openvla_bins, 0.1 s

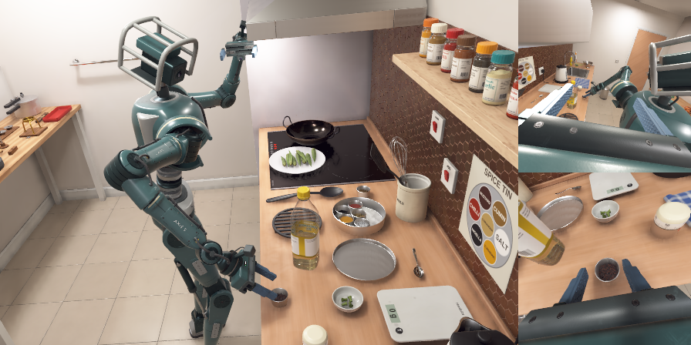R 35 317 1121, 81 51 28, -1 50 -87, 62. L -81 -443 1516, -6 56 -83, -99 5 11, 110. Base. Camera 1805, -9 -87 -49

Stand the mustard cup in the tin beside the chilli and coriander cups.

132 133 131 128 128 128 140 128 128 128 128 128 128 255 128 128 128
